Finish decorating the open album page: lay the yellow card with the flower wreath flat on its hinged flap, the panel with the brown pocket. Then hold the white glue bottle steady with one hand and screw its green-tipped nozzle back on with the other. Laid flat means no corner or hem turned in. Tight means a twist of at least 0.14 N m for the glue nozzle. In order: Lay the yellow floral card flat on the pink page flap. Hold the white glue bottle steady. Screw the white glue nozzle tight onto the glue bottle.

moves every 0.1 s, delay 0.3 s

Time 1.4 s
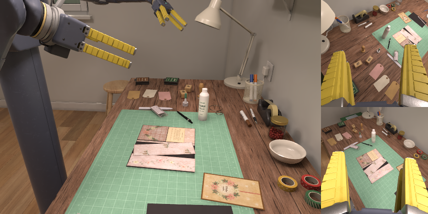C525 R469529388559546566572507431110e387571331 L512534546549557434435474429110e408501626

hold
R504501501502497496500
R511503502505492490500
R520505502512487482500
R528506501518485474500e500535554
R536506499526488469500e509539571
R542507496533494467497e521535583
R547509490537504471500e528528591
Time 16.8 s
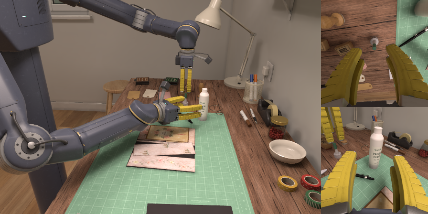C525 R524597458579514560561500421076e419579360 L523595503500600500489500401051e470531570

R527505520 L501540500e496516492
R523504517 L500534500e498509494
R517503512 L501523500e499506496
R509501506 L500511500
hold
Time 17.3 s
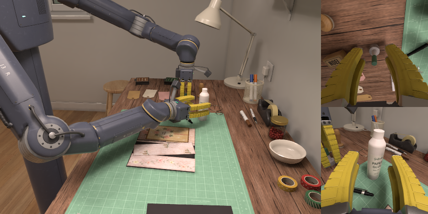C525 R537600467578514560561500421067e428578373 L524613503499600500489500401047e468538567

hold
R499500500500500500463 L500502500500500500490
L500502500500500500490
R500501500 L500502500500500500490
L500502500500500500490
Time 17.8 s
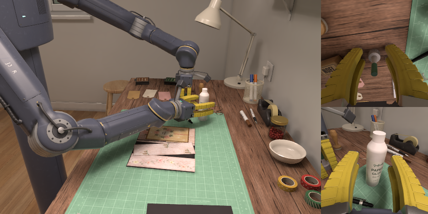C525 R539600469579514560561500421067e430578376 L524616503500600500489500401047e468539566

L500501500500500500490
L500501500500500500490
L500501500500500500490
R500500500 L500501501500500500477
hold
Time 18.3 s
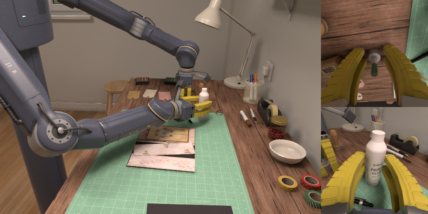C525 R539600469579514560561500421036e430578376 L524616503500600500489500401036e468539566

R500500500500500500493
R500500500500500500504
hold
hold
hold
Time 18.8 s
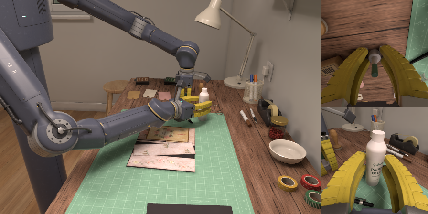C525 R539600469579514560561500421035e430578376 L524616503500600500489500401018e468539566

L500487500500498500500
L500473500500495500500
L502457498500488500500
L502449495500479500500
L504444490500468500500
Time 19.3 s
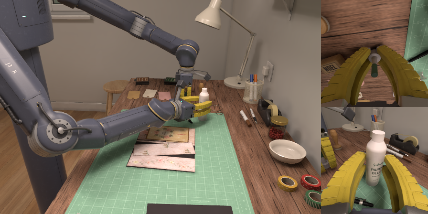C525 R539600469578514560561500421035e430578376 L524613503500600500491500400012e468538567

L505445486500461501500e515474494
L508449480500454501500
L510456476500450501500
L511467472500449501500
L512476471500450500500
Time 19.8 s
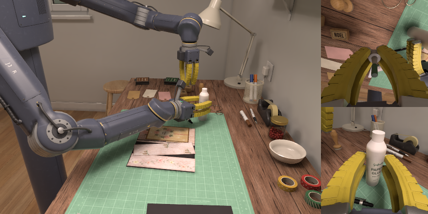C525 R539600469579514560561500421035e430578376 L526583497501600500550500413012e475525567

L511483470501450500500e514495469
L511489471501450500500e514487471
L512493470500449500500e515481473
L512497470500449500500e513482473
L511499473500453500500e510486475
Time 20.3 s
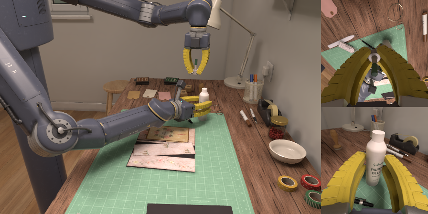C525 R539600469579514560561500421035e430578376 L532571484500600500598500478011e481523555

L509501477500459499500e506496477
L507501484500469499500
L504502489500479500500
L502501495499489500500
L500501498499496499500
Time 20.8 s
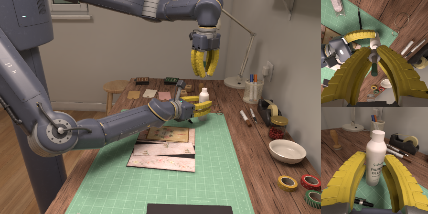C525 R539600469579514560561500421035e430578376 L537570470500600501582500557011e487516541

L500500500
L500500500500500500500
hold
L500501500
L501510500
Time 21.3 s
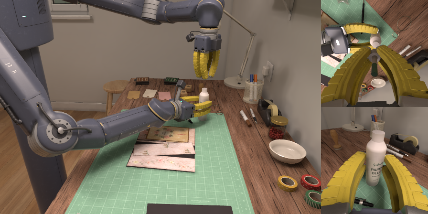C525 R539600469579514560561500421035e430578376 L538570468500600500573500569011e487518537

L503521501
L503525502
L501521501499501499500
L500514500499511499500
L500509500500524500500
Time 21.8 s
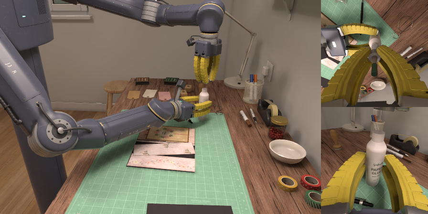C525 R539600469579514560561500421035e430578376 L539576468500600500573500569011e486520536

L500506500500536500500
L500504500500543500500
L500504501500547500500
L500505501500548500500
L500505501500546500500
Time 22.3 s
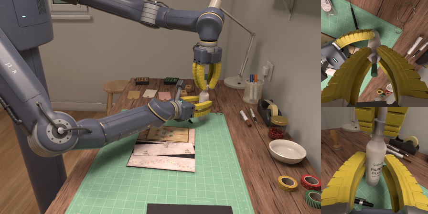C525 R539600469579514560561501421035e430578376 L539582468500600499593500535011e486522536

L500505500500543500500
L500506499500530500500
L500504499499514500500
L500504500500520500500
L500504500500539500500
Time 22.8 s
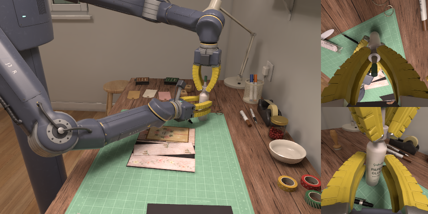C525 R539600469579514560561500421035e430578376 L539584468500600500590500457010e488516537

L500504500500552500500
L500504500500555500500
L500504500500556500500
L500503499500556500500
L500503500500556500500e502493498
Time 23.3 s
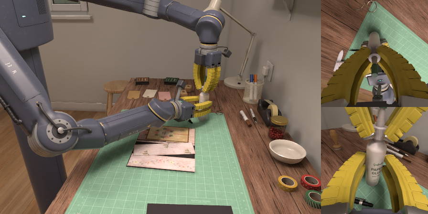C525 R539600469579514560561500421035e430578376 L539584468500600500548500412010e489512537

L500503500500556500500
L500504500500556500500
L500504500500555500500
L500504500500555500500
L500504500500556500500
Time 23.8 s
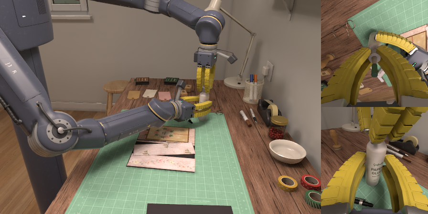C525 R539600469579514560561500421035e430578376 L539584468500600500450500413010e490506537

L500503500500556500500
L500504500500556500500
L500504500500556500500
L500504500500556500500
L500504500500556500500
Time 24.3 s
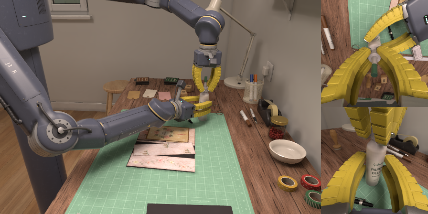C525 R539600469579514560561500421035e430578376 L539584468500600500400500496010e491500536

L500504500500556500500
L500504499501556500500
L500504499501556500500e501498495
L500504500500556500500
L500504500500554500500
